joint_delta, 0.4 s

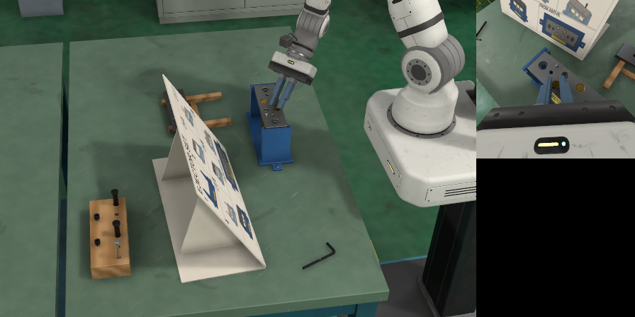R joints 54 32 138 73 46 14, 375 -172 970, 50 48 -72, 69 -72 0, 13. Torso joints 601. Base. Camera 807 1393 2195, -16 -74 -66, -98 20 1

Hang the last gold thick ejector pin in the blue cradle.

R500500500501500499515 B500500500
